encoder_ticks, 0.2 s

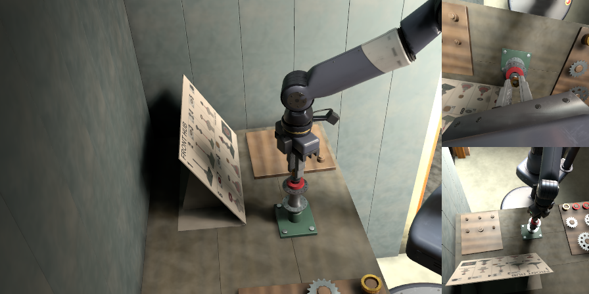R joints -32 29 89 0 61 -40, 428 232 981, 1 1 -100, -95 31 -1, 17. Torso joints 502. Camera -61 926 1727, 58 -54 -62, -73 -68 -9
1683,2377,3065,2049,2742,1595,17,502

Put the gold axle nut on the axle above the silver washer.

1684,2380,3070,2049,2734,1593,13,502
